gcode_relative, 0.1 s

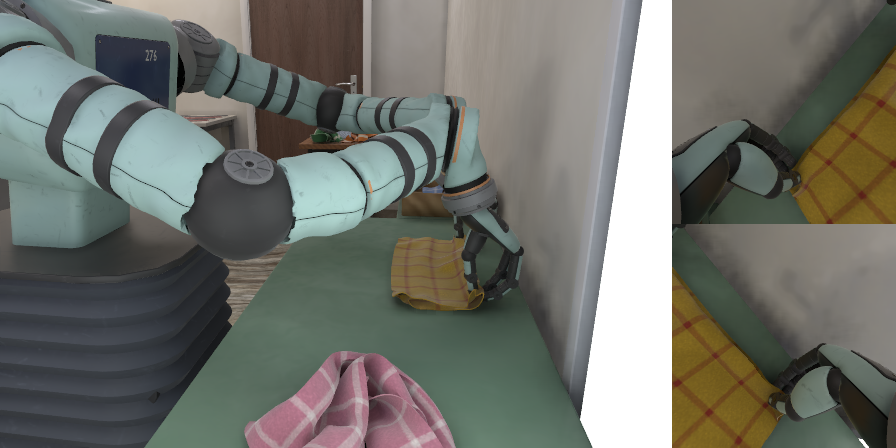R 575 -41 23, -25 -2 -97, 97 6 -26, 2, tips 13 34 103, 18 48 105, 4 49 104. L 579 185 22, -26 1 -97, -96 7 26, 5, tips 13 -31 104, 18 -49 105, 4 -50 105. Base. Camera 489 -668 297, -15 95 -29, 99 15 -1

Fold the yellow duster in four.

T1 G91 G1 X1.3 Y-0.1 Z-0.2 A0.1 B-0.9 C0.0 S13.2
T1 M100 (thumb) -0.5 -2.6 0.6
T1 M100 (index) 0.0 1.5 0.5
T1 M100 (middle) 0.0 1.0 0.1
T2 G91 G1 X1.2 Y-0.1 Z-0.4 A0.0 B-1.1 C0.0 S13.9
